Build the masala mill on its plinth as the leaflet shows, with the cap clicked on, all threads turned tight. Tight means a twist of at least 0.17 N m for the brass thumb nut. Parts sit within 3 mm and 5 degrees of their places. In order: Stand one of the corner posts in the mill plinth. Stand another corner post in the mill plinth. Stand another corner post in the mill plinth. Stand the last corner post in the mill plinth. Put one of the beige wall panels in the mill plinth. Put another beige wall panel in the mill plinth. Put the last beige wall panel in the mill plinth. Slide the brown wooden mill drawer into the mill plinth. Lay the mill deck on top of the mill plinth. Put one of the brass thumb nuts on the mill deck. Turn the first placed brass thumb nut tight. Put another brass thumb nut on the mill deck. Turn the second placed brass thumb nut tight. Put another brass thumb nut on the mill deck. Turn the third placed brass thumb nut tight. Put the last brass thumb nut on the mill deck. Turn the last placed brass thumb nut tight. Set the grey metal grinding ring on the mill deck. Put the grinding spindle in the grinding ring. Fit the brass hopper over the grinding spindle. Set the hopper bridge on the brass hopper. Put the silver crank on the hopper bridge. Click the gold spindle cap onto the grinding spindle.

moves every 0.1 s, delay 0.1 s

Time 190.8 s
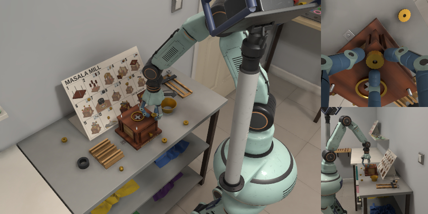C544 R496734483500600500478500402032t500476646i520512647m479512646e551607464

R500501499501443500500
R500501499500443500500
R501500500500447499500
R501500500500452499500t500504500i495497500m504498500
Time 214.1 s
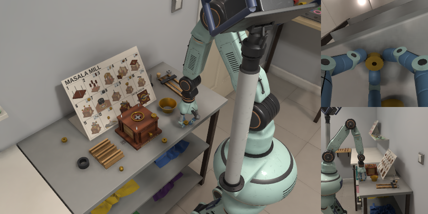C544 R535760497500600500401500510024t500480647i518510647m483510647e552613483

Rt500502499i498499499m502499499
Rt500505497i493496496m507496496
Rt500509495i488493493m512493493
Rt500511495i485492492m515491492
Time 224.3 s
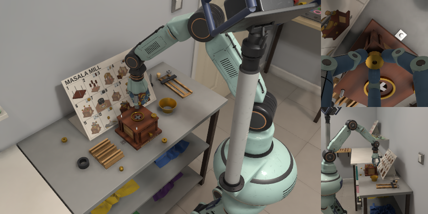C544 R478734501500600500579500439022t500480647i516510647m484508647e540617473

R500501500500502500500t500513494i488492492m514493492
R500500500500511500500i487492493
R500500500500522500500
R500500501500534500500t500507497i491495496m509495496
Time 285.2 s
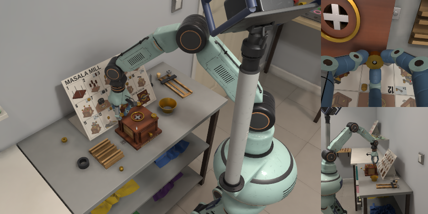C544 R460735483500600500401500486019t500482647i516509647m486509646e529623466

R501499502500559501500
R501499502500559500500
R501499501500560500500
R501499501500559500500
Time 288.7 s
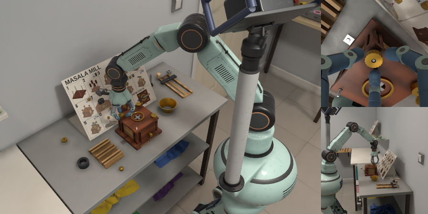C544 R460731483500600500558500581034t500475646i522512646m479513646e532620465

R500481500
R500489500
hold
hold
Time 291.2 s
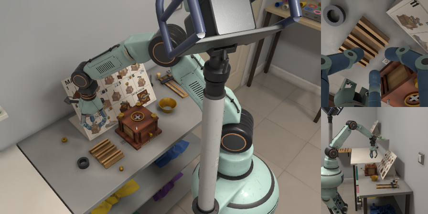C544 R435725459500600500559500581034t500475646i522512646m479513646e508619440

R492494502500497500500t500494500i505503500m494503500
R481489504501493500500
R468491507502489501500
R458495509502485501500
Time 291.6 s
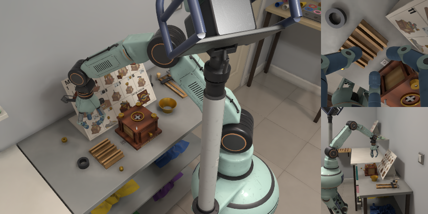C544 R429722460500600501553500585043t500470646i525515646m474515646e504622440

R454499510503483501500
R453503510503482501500
R456511509503482501500
R460520508503482501500
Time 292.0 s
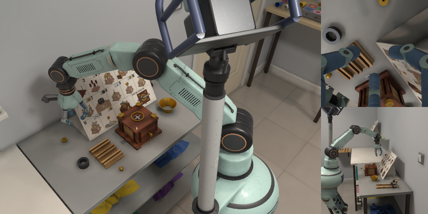C544 R409722465498600504529497596046t500469646i527515646m473516646e490639442

R467530507503482501500
R475538506504483501500
R483543504504483501500
R489544502503483501500
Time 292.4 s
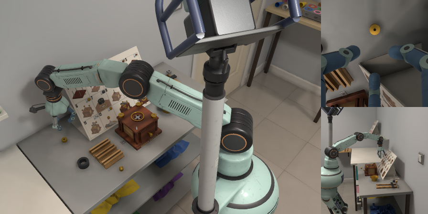C544 R396736467496600508503492600046t500469646i527515646m473516646e481659442

R495538501503486501500
R498530500502490500500
R499516500501495500500
R500505500
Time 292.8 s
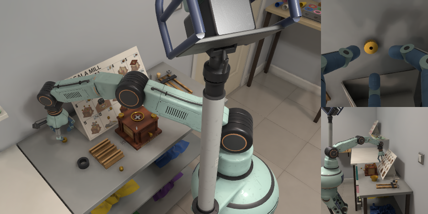C544 R394752468495599510484489598046t500469646i527515646m473516646e479666442

hold
hold
R500507499t500504500i497498500m503498500
R501516498t500503499i496498499m504498499
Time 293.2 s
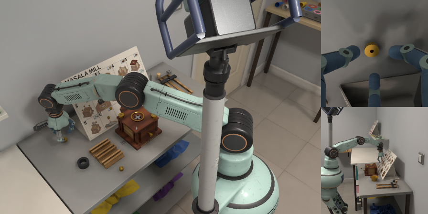C544 R394752468494599511484488598046t500469646i527515646m473516646e479665442

R501520499t500503500i497498500m503498500
R500519501t500503499i496498499m504498499
R500512501t500501501i500500501m501500501
Rt500503499i496498499m504498499
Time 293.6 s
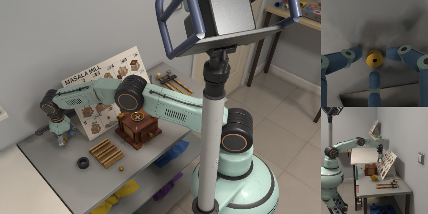C544 R395760467494599511484489598036t500473646i523513646m477513646e478669442

Rt500506498i491495497m508495497
Rt500503501i496498501m503498501
R499500501i498499501m501499501
Rt500501502i499499502m501500502
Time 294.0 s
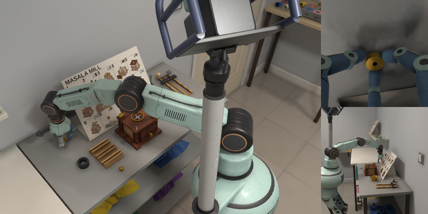C544 R395760467494599511484489598026t500478645i518510646m482511645e478670442

R500501500t500504501i497498501m503498501
Rt500505500i496498500m504498500
Rt500505500i495497500m504497500
Rt500502499i496498498m503498498
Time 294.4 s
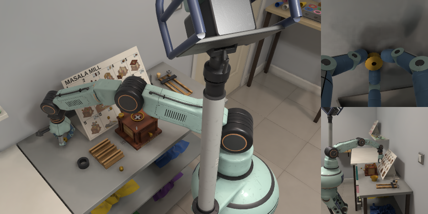C544 R395760467494599511484489598022t500481647i516509647m483510647e478669442

Rt500506497i491495495m508495495
Rt500510495i487492492m513492492
Rt500511495i486492492m514492492
Rm514492493
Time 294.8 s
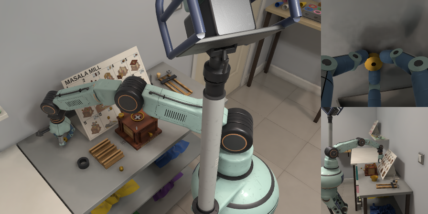C544 R395760467494599511484489598019t500482646i514508646m484509646e478670442

Ri487493493
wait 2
R500486500500491499500
R501471500500482498500
R504461500500472496500
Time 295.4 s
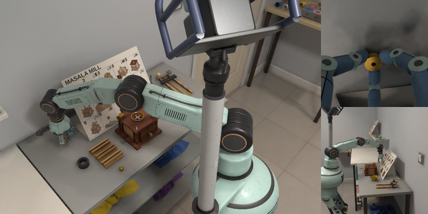C544 R395754468494599510471489595019t500482646i514508646m484509646e479666442

R507459500500464495500
R510458500499460494500
R515459500499459494500
R522464499499459495500
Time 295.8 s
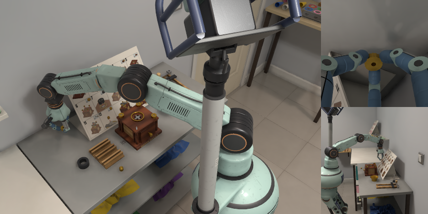C544 R399736467497600507423493563019t500482646i514508646m484509646e483653443

R528468499499459495500
R534475499498459495500
R538482499498459496500
R541489498498459496500
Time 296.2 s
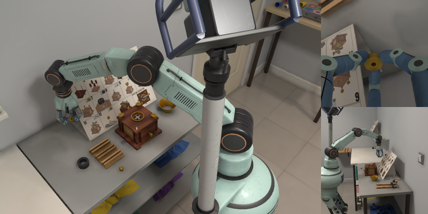C544 R413725467499600504400499507019t500482646i514508646m484509646e494635443

R543494498497459496500
R543498498497458496500
R542499498497459497500
R543500498497459497500
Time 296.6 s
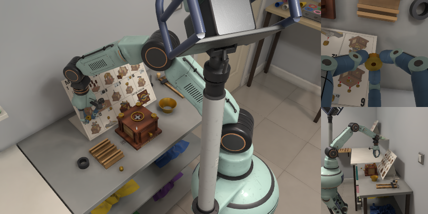C544 R432724466502600500415502447019t500482646i514508646m484509646e506622443

R543500499497459498500
R543500498496458498500
R543500498496459498500
R543500499496459499500
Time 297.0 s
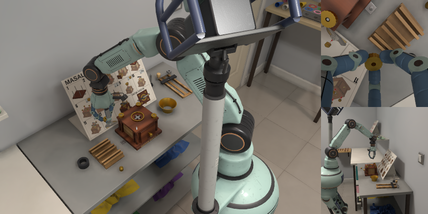C544 R451724465504600497462499407019t500482646i514508646m484509646e517613442

R543501499495459499500
R543503498495459499500
R541505498495460500500
R535511498495464500500
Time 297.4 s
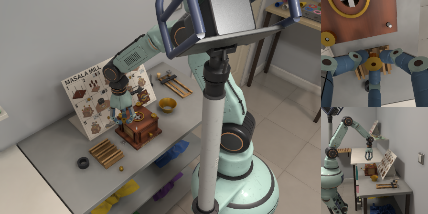C544 R470725465507600493522492403019t500482646i514508646m484509646e527607442

R526515499496470500500
R514510500498482500500
R505503500
hold
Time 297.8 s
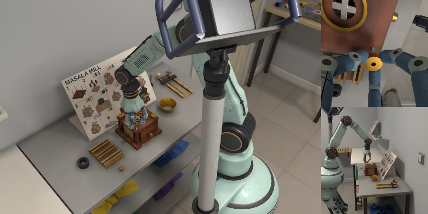C544 R478729465508599492549489413019t500482646i514508646m484509646e528606442

R499500500500500499500t500511495m513492494
R499500500
hold
R501500500
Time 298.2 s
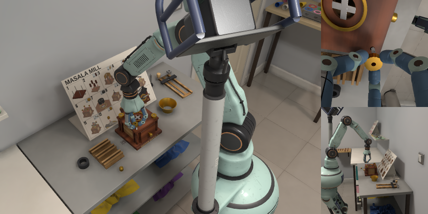C544 R477729464509599492549489413019t500482646i514508646m484509646e528606442

R502503501501500502500
R503506501501500503500
R503507500
R501508500
